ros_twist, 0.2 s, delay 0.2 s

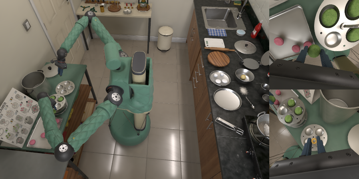R 638 -43 970, 25 43 -87, 87 -50 0, 18. L 601 325 902, 0 1 -100, -53 -85 -1, 42. Base. Camera -198 1069 2274, 7 -60 -80, -100 -9 -2

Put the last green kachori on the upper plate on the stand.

right_twist: {linear: {x: 0.000, y: 0.000, z: 0.000}, angular: {x: 0.00, y: 0.00, z: 0.00}}
right_gripper: {position: 0.000}
left_twist: {linear: {x: 0.007, y: -0.126, z: -0.029}, angular: {x: -0.01, y: 0.00, z: 0.15}}
left_gripper: {position: 0.042}
cmd_vel: {linear: {x: 0.000, y: 0.000}, angular: {z: 0.00}}
